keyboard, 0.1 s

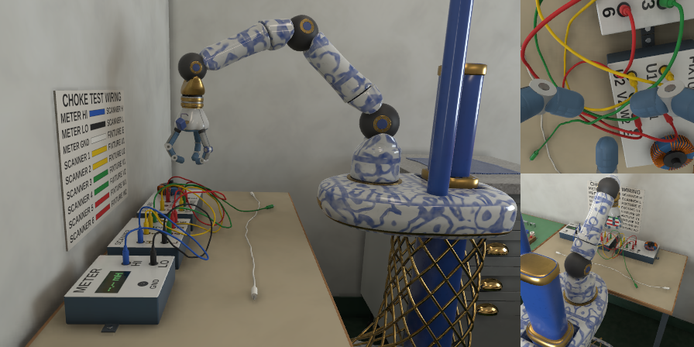R -182 204 1059, -2 100 2, -79 -3 61, 39, tips 0 -27 132, 24 13 133, -24 13 132. Base. Camera 1210, 1 21 98, 100 -3 0

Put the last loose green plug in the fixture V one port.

> d15 f4 w16 q5
